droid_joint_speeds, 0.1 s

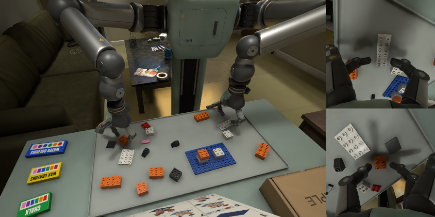R joints 117 53 -130 107 -71 9 -97, 491 -354 41, -3 -5 -100, -54 -84 5, 42, tips 0 -31 145, 23 103 129, 0 29 146, -23 103 129. L joints 106 25 -112 122 -70 4 33, 416 90 38, 0 0 -100, 88 47 0, 41, tips 0 31 129, 23 -99 133, 0 -28 130, -23 -99 132. Torso joints 629. Base. Camera 937 -195 560, -76 1 -65, 4 100 -3

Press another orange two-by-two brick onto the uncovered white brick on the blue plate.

[-0.08, 0.01, -0.02, -0.01, 0.06, -0.06, 0.00, 0.73, 0.000, 0.000, 0.000, 0.000, 0.000, 0.000, 0.000, 0.000, 0.000, 0.000, 0.000, 0.000, 0.00, 0.00, 0.00, 0.00, 0.00, 0.00, 0.01, 0.67, 0.000, 0.000, 0.000, 0.000, 0.000, 0.000, 0.000, 0.000, 0.000, 0.000, 0.000, 0.000, 0.000, 0.000, 0.000, 0.00]
